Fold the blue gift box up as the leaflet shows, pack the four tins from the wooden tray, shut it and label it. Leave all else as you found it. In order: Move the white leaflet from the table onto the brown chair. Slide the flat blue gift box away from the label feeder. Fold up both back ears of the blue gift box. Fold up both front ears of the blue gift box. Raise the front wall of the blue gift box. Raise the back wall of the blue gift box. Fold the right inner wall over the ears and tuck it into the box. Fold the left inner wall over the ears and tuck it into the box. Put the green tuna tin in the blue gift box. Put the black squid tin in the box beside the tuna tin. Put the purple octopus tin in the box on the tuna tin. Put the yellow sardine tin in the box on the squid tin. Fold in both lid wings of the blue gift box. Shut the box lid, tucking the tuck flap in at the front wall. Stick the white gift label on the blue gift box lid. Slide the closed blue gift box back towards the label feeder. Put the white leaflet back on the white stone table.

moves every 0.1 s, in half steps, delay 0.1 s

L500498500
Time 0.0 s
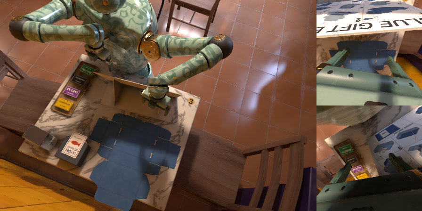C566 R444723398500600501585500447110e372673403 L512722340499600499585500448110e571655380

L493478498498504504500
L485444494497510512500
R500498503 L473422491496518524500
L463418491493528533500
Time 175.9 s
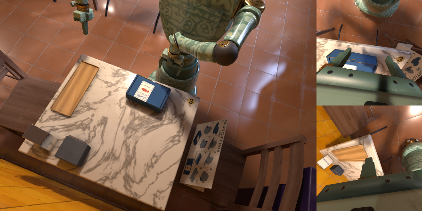C566 R412741460496589454544543579000e453681546 L531749409494599487590500457101e573653370

B518482503
B523478504
B525476505
B523478505
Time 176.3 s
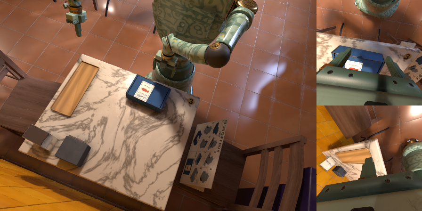C566 R400741455497589455543542580000e440681540 L521749404494599487591500458101e563653366

B518482504
B512488502
hold
hold
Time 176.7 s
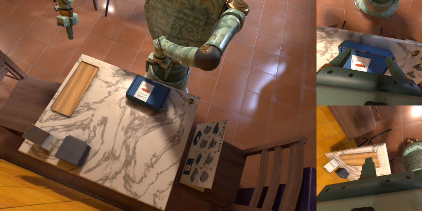C566 R393742451498589455542542580000e432681537 L513749401495599487591499458101e556653364

hold
hold
R499500498
hold
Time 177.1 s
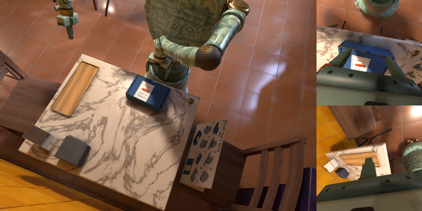C566 R393741451497589455542542580000e433681537 L514749401495599487591500458101e557653364

hold
hold
hold
L502532503
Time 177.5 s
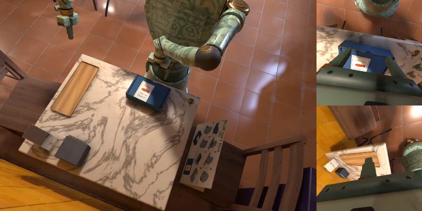C566 R393741451497589455542542580000e433681537 L514749401495599487591500458101e557653364

L503564508
L501576504
L499572498
L497556490
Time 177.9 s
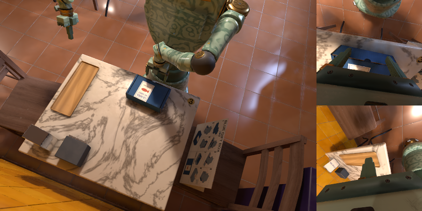C566 R393741451497589455542542580000e433681537 L514765402495599487591499458101e554665365

L491538479e518546494
L481520459497500502500e529538488
L473508442494500505500
L467500432489498506500
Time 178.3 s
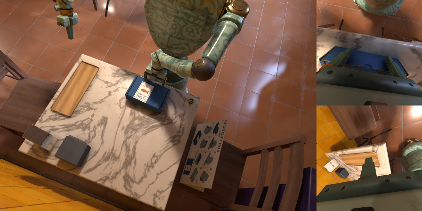C566 R393741451497589454542542580000e433681537 L510769393493599484591500458101e558672363

L466500430489496506500
L466500430489496506500
L467500432488498507500
L467500432488498507500
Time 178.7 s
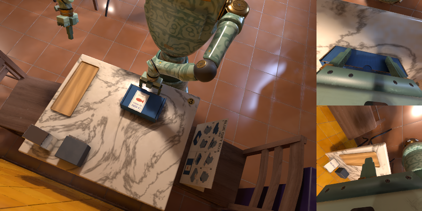C566 R393741451497589455542542580000e433681537 L503769378490596476592500460101e559672363

L467500432486496505500
L467502432488496504500
L467502432489498506500
L469500431488498507500
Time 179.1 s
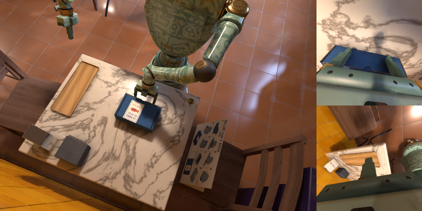C566 R393741451497589455542542580000e433681537 L497769365487594469592500462101e559674363

L469500431486496505500
L468500433488496504500e498526507
L471500434489496506500
L478500439489496506500
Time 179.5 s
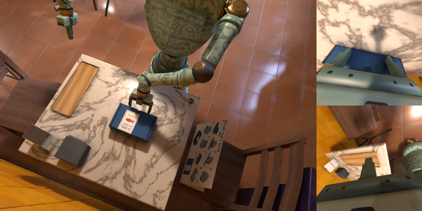C566 R393741451497589455542542580000e433681537 L490769349485590459594500465101e558679364

L480500452491498505500
L489500476
hold
L500498500
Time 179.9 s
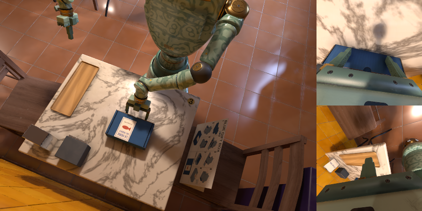C566 R393741451497589455542542580000e433681537 L488769344484589457594500465101e557680365

hold
L502498506
L517486538506502498500
L534472573511502494500
L543466588512502493500e521458481
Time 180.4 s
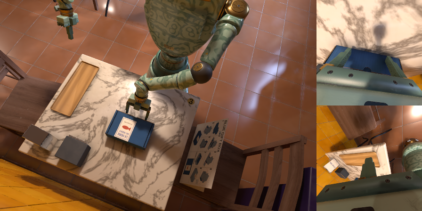C566 R393741451497589455542542580000e433681537 L490768349485590459594500465101e560677363

L544466592514504495500e513458485
L543466591515504493500e511462489
L544466592517504492500e507466492
L544466592515504493500
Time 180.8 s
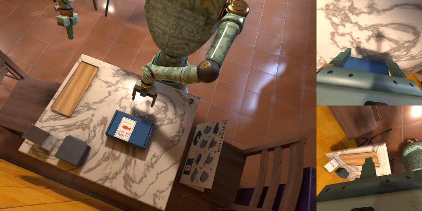C566 R393741451497589455542542580000e433681537 L499761368487594469593500462101e562669361

L545468594514504492500
L544466592514502492500
L540470581514502492500
L510492520505500496500
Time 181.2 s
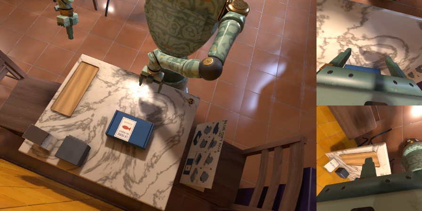C566 R393741451497589455542542580000e433681537 L508754387491597478592500460101e562663360

L479518453494498502500
L463532420489496506500
L461532414486496505500
L459530415485496507500
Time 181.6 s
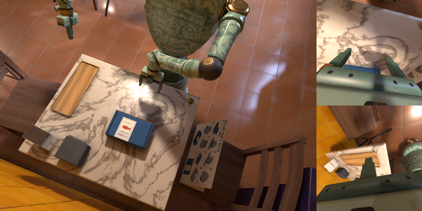C566 R393741451497589455542542580000e433681537 L503757378490596474592499462101e562667361

L459530415485498507500
L458530413485498507500
L460530412485496507500
L459530415486496508500e482532516
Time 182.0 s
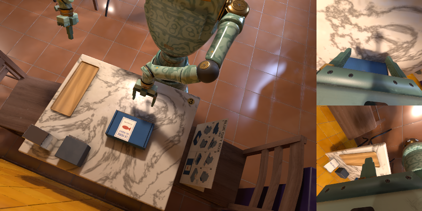C566 R393741451497589455542542580000e433681537 L495764360487592464593499464101e560675362

L463522423486498508500e482526516
L483482465489498506500e494494502
L504440512e509456485
L520410522e524432476
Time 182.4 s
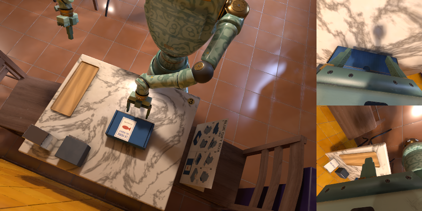C566 R393741451497589455542542580000e433681537 L490761349484589456594500466101e559673363

L534412511e538430473
L561442491501500504500e564450468
L587482475501500507500e591476464
L599506468500500510500e607496468
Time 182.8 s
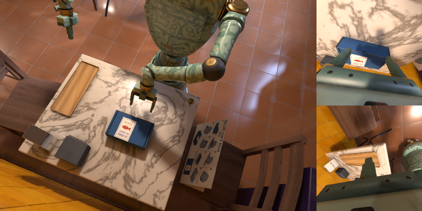C566 R393741451497589454542542580000e433681537 L499749349482588456594502466101e572663356

L598514467501500512495e611506477
L597518468501500512500e613510486
L598518467501498512491e615510494
L598518467501498512500e622524504
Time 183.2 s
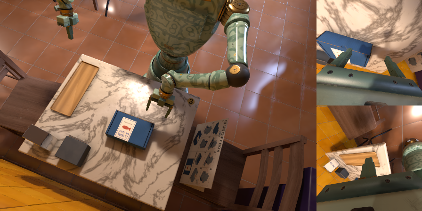C566 R393741451497589454542542580000e433681537 L521753342475587457593510465090e596665353

L598516467501500512494e629530516
L598518467500500510500
L598518467500498510495
L597518468501498512500
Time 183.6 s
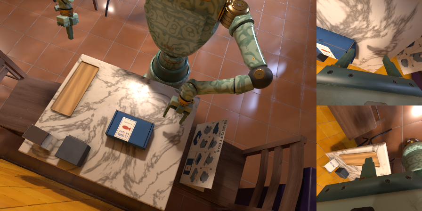C566 R393741451497589454542542580000e433681537 L542757335468585458592518466079e622669358

L597516465500500513495e601512548
L599516464499500511500
L600518466500500510494
L597518465501498512500
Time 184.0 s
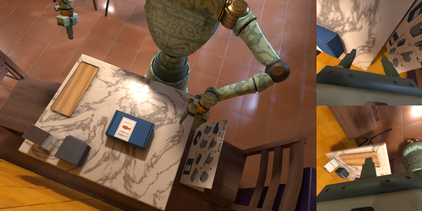C566 R393741451497589454542542580000e433681537 L565761328460582458590526466068e641670368

L597518465501498512495
L598518467501500512500
L597516468500500513494
L595516466500498513500
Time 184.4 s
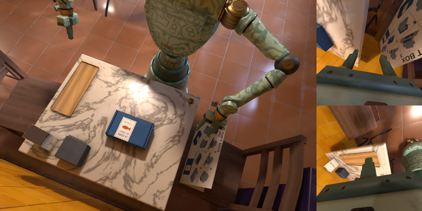C566 R393741451497589454542542580000e433681537 L584765322454579459588533466057e650669376

L595518466501498512500
L596516464500498510500e499496498
L594516465500500510500e502512506
L586516474e505520509
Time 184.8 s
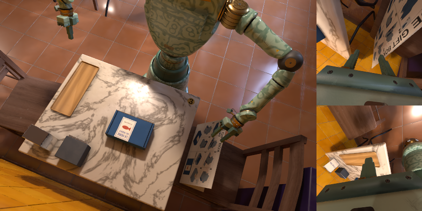C566 R393741451497589455542542580000e433681537 L607769314448575459585541467057e651669376

L568512480e502520506
L539508488
hold
hold
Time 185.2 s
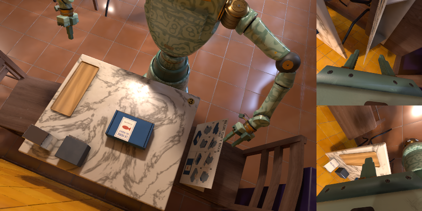C566 R393741451497589455542542580000e433681537 L617770311447574460584542467057e651671377

L500498500
L498502497
L483524485
L466548473e462550477
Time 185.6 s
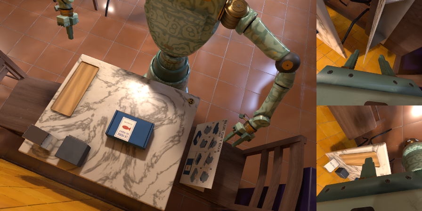C566 R393741451497589454542542580000e433681537 L616771310447574459585542467057e649673375

L457562468e450566475
L458562469
L465550474
L472536481
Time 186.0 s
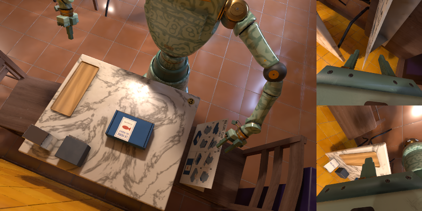C566 R393741451497589455542542580000e433681537 L607784304447574460584542467057e637686370

L487518490
L495506496
hold
L500498500500498500460
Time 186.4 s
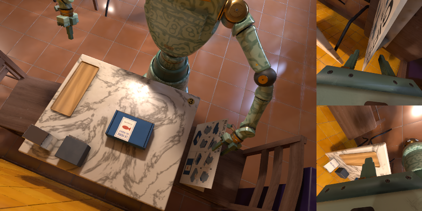C566 R393741451497589455542542580000e433681537 L604787302447574459584542467057e634689369

L500498500500498500460
L500498500500500500460
L503500500500502500483
hold
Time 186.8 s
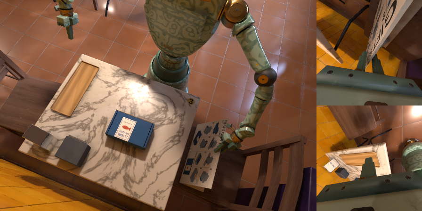C566 R393741451497589455542542580000e433681537 L605787302447574459584542467017e634689369

hold
hold
L498498501
hold
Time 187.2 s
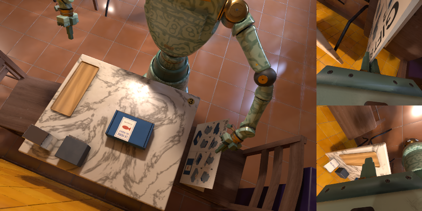C566 R393741451497589455542542580000e433681537 L605787301447575459585541467003e634689369

hold
L500494500
L500466500
L500430500
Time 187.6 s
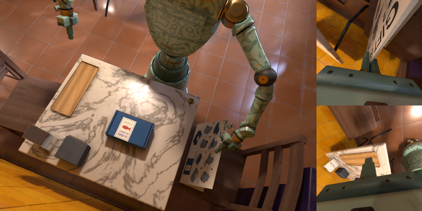C566 R393741451497589455542542580000e433681537 L605786302447575460585542467003e636687369

L498400501
L497386502e557418521
L497382500e556430530
L496382498e551434536
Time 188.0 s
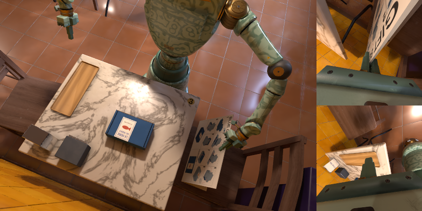C566 R393741451497589455542542580000e433681537 L605766302448576460585541468003e646669372

L494382499496500505500e547446537
L493382501e547460544
L494382502496502505500e548480549
L496382501e546498556
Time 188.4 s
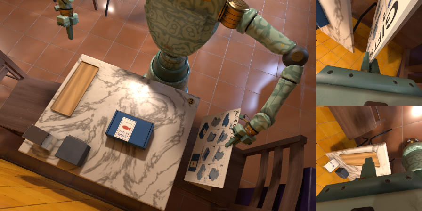C566 R393741451497589455542542580000e433681537 L605743302448576460585541468003e655659381

L498382501e540514552
L500382500e532518544
L500382500495498504500
L499384498
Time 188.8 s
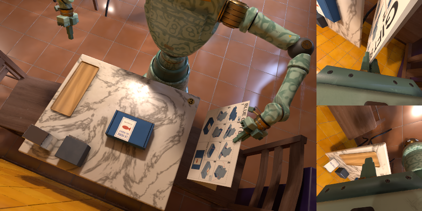C566 R393741451497589455542542580000e433681537 L605716302448575460585542468003e662661390

L500384497497500502500
L500384500497502502500
L498384501
L491386505497506502500
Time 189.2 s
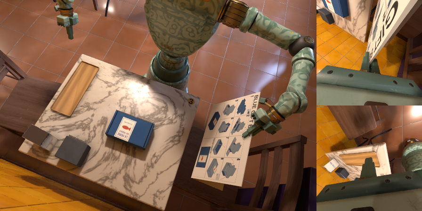C566 R393741451497589455542542580000e433681537 L605696302448575460585542467003e662660390

L469394516497516502500
L446410529497528502500
L422440543497532502500
L405470551498534501500
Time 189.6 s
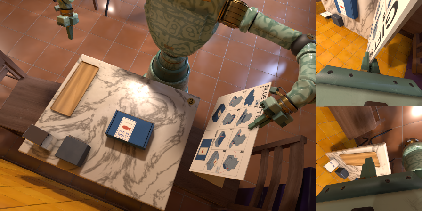C566 R393741451497589455542542580000e433681537 L597676306442575468579542455003e659654386

L399490556500534500500
L400496557501534502500
L400498557501534502500
L400498557500534500500
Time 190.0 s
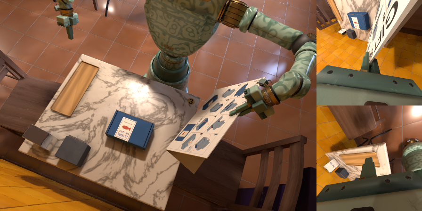C566 R393741451497589455542542580000e433681537 L573674319435574485563542435003e654649381

L400498557500534500500
L400498557500534500500
L401498559500534500500e449464464
L403496558500534500500e445464465
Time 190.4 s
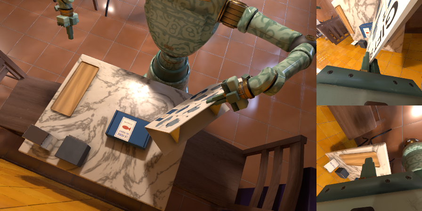C566 R393741451497589455542542580000e433681537 L551674330433574501545542421003e645643374

L403496558500532500500e435466462
L402498556502532499500
L402498556502534499500
L403498555500534500500
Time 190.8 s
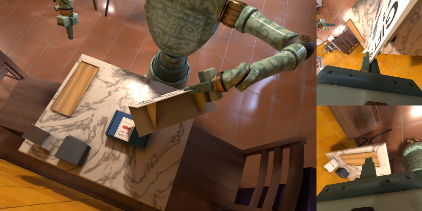C566 R393741451497589455542542580000e433681537 L530674342436575518525542413003e630637365

L403498555500534503500
L403496555501532502500
L403496555500532500500
L403498555500534500500
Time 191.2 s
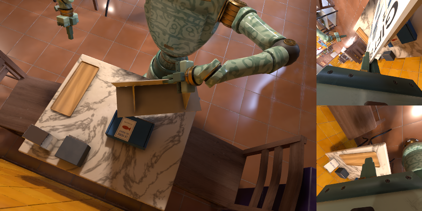C566 R393741451497589455542542580000e433681537 L512674352441574531506542410003e610635359

L405508554501534502500
L411520551501530502500
L429548542501524502500
L451578528500518500500
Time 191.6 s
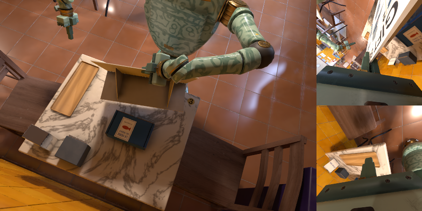C566 R393741451497589455542542580000e433681537 L492677363450574544484542411003e589638357

L475598514
L492602503
L503594500
L504578499
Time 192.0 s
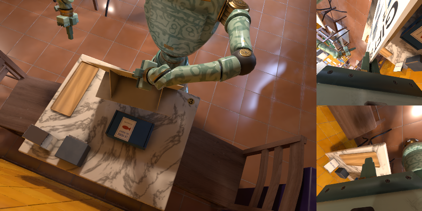C566 R393741451497589455542542580000e433681537 L487698366452574547478542412003e584649355

L503562500
L503548500
L503538500
L503530500
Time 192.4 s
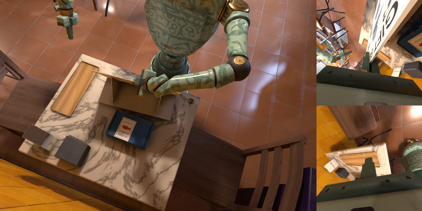C566 R393741451497589455542542580000e433681537 L487711366453575547478542412003e583655354

L500516500
hold
L501500502502500503500
hold
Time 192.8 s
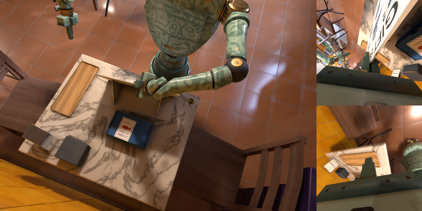C566 R393741451497589455542542580000e433681537 L487714366453575547479542412003e582656354

hold
L501506502
L500510500
hold
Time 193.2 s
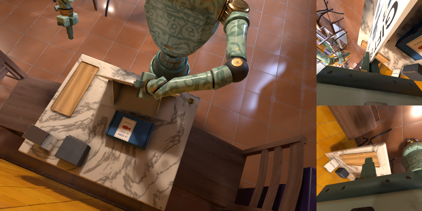C566 R393741451497589454542542580000e433681537 L487714366453575546479541411003e582656354

L502512499
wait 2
L500506500502500503527
L503496498502500503537
L515474486
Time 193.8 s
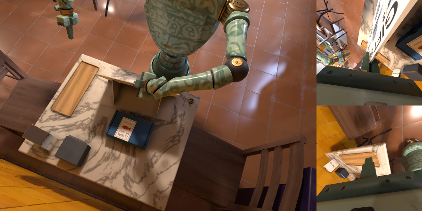C566 R393741451497589455542542580000e433681537 L488714366453575547478542412040e583657354

L526452475
L528442474501500502503
L524440476500500500520
L523438477
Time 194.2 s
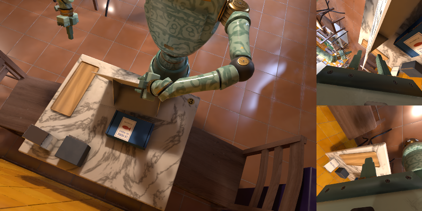C566 R393741451497589454542542580000e433681537 L492705361452574547478542412057e588651354

L522436480500500500510
L521444481
L516458485
L508476491
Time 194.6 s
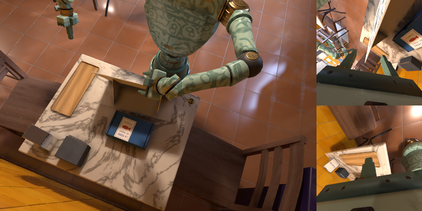C566 R393741451497589454542542580000e433681537 L497693357452574547479542412070e592646355

hold
hold
hold
R500498500500500500540
R500500500500500500540
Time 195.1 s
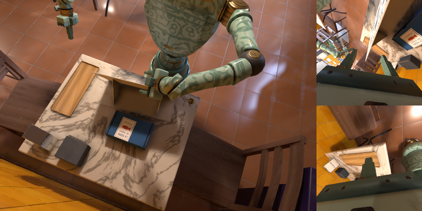C566 R393741451497589455542542580000e433681537 L497691356452574547479542412070e592645355

R501500502500500500540
R501500502500500500540
hold
R500498500
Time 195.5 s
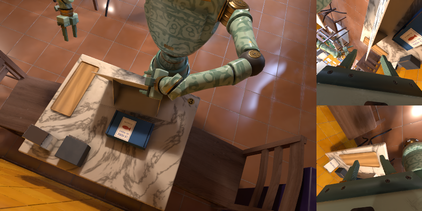C566 R393741451497589455542542580077e433681537 L497691356452574547479542412070e592645355

hold
hold
L503498500
hold
hold
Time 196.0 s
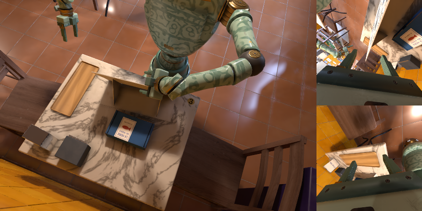C566 R393741451497589455542542580077e432681537 L498691356452574547478542412070e592645355

hold
hold
R502498503
hold
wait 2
